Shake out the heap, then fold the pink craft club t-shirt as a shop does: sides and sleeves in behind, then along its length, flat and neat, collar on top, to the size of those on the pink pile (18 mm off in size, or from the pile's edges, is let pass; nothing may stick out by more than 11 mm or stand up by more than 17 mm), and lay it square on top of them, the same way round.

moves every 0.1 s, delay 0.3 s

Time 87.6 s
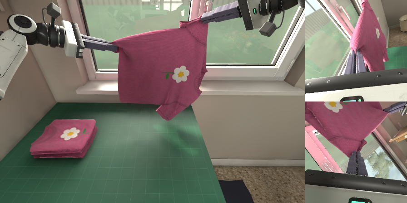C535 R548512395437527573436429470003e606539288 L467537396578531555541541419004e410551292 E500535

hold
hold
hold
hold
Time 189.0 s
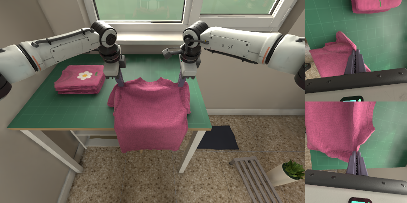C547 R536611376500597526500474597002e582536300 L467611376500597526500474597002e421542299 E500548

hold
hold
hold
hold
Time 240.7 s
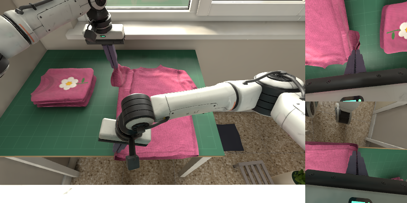C555 R471626286468595500405468500002e565562299 L460606369500600506400501500002e420541300 E500555

R495504500500500495500 L482519500
R495505500500500496500 L484521499
R496505500500500497500 L488520500
R497504500500500497500 L490519500
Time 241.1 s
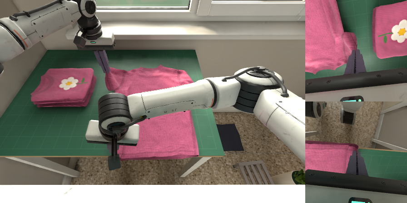C555 R468628286479598500402479500002e556560299 L450614369500600504400500500002e417544299 E500555

R498503500500500497500 L492516500
R499503500 L494513499
R499503500500500498500 L497509499
L498507499
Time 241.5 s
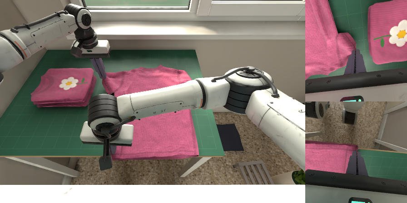C555 R467630286484599500401484500002e551560299 L445622369500600504400500499002e415548298 E500555

L499504500
hold
hold
hold
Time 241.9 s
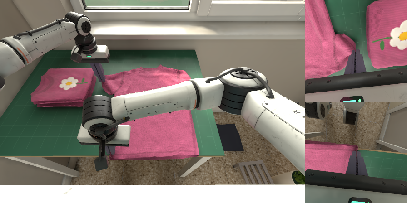C555 R466630287486599500401486500002e550560298 L444626368500600504400500499002e415549297 E500555

hold
R501500500 L502499500
R501500500500500501500 L503497500500500501500
R502499500500500502500 L505496500501500502500
R502499499500500503500 L507495500501500503500
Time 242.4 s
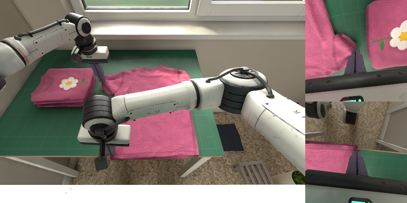C555 R467630287486599500401486500002e550560298 L444626369500600504400500499002e415549297 E500555

R502499499500500504500 L509494500501500504500
R503498500500500505500 L511493500501500505500
R504498500500500505500 L513492500502500506500
R505498500500500506500 L515490500502499506500
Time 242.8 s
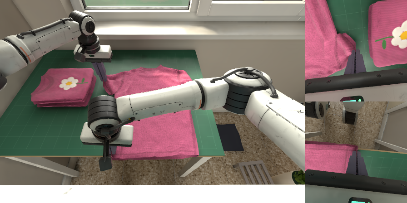C555 R467630286482598500402482500002e554561299 L447624369495600505400495499002e417548298 E500555

R505497500500500507500 L517488500502499507500
R506497500500500508500 L519488500503500508500
R506497500500500508500 L519487500503500509500
R506497500499500508500 L520487500503499508500
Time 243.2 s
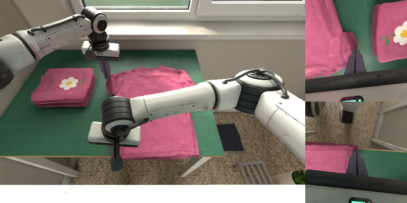C555 R469629286474597500403474500002e560562299 L452620369487599508401488498002e420547300 E500555

R506496500499500508500 L520487500504498508500e523489506
R507496500500500509500 L520486501506498509500
R507496500500500510500 L520484501506498509500
R506496500500500510500 L520485500506498509500
